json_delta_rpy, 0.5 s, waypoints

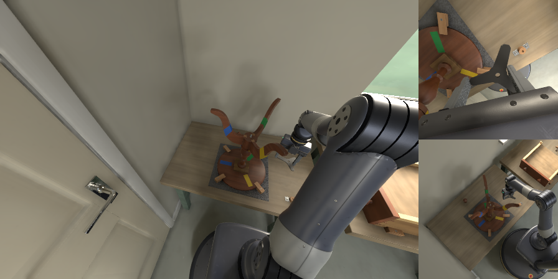R 489 -84 220, -11 4 -99, -32 -95 -1, 72. Base. Camera 17 174 785, 65 18 -74, 26 -97 0

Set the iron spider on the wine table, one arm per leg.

{"arm": {"position": {"x": 45.2, "y": 135.3, "z": 131.2}, "rotation": {"roll": -1.3, "pitch": -2.6, "yaw": 12.1}, "grip": 0.57}, "base": {"forward": 0.0, "left": 0.2, "turn_left": 0.0}}
